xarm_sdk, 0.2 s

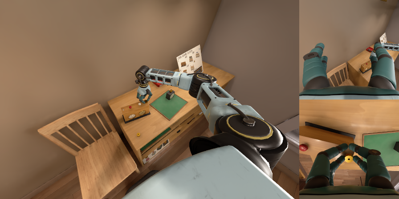R 540 -277 130, 0 0 -100, 10 -99 0, 0, tips 18 -10 128, 19 6 128, -19 17 130, -19 -18 131. L 436 197 561, 79 -60 -14, -61 -79 -1, 112, tips 19 66 131, 19 -66 131, -19 -66 131, -19 66 131. Base. Head -33 48. Camera 119 -43 672, 55 -37 -75, -55 -83 0
right.set_servo_cartesian([539.9, -277.0, 130.2, -179.8, 0.2, 6.0])
right.set_gripper_position(2)
right.move_thumb(18.4, -10.0, 128.2)
right.move_index(18.6, 6.5, 127.8)
right.move_middle(-18.6, 16.8, 130.4)
right.move_ring(-18.6, -17.9, 131.1)
left.set_servo_cartesian([435.8, 197.4, 561.3, -177.2, -81.8, -40.3])
left.set_gripper_position(850)
left.move_thumb(18.6, 66.1, 131.0)
left.move_index(18.6, -66.2, 131.0)
left.move_middle(-18.6, -66.2, 131.0)
left.move_ring(-18.6, 66.2, 131.0)
base.move(0.0, 0.0, 0.0)
head.move(-33.4, 48.4)

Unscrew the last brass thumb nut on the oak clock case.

right.set_servo_cartesian([536.6, -268.4, 130.6, -180.1, 0.1, 34.6])
right.set_gripper_position(0)
right.move_thumb(18.4, -8.1, 127.5)
right.move_index(18.6, 2.5, 125.9)
right.move_middle(-18.6, 4.9, 125.8)
right.move_ring(-18.6, -4.0, 125.7)
left.set_servo_cartesian([435.6, 197.5, 561.3, -177.2, -81.8, -40.3])
base.move(-0.1, -0.1, 0.0)
